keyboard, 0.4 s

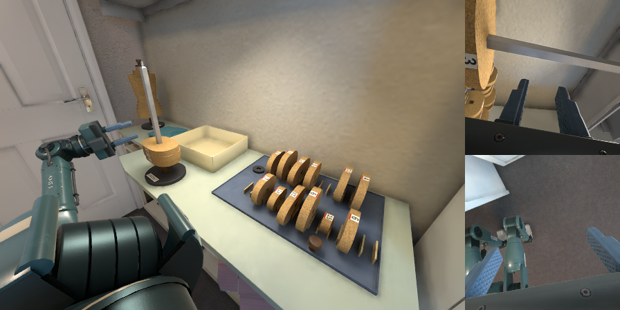R 438 204 -191, 0 100 0, 64 0 -77, 110. L -342 196 544, 85 -18 50, -16 -98 -8, 35. Base. Head 50 28. Camera 425, 0 47 88, 100 0 0

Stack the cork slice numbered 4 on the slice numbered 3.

L> d70 r50 w9 k5 e6 l14
